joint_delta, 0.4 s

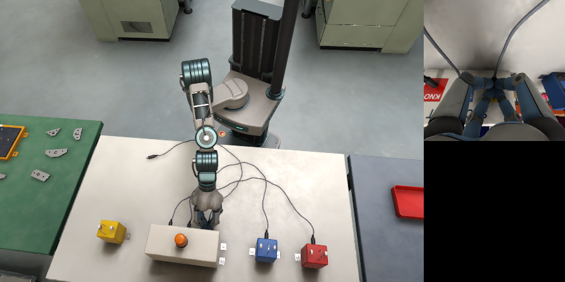R joints 33 -71 24 100 8 21 -38, 654 213 69, 53 26 -81, 21 89 41, 3, tips 0 -16 154, 14 0 155, 0 7 157, -9 0 157. Torso joints 533. Base. Camera 849 421 1100, -42 -31 -85, -50 86 -7

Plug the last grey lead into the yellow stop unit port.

R495508506490499504498497t500524483i464500469m500457460r542500461 B500500500
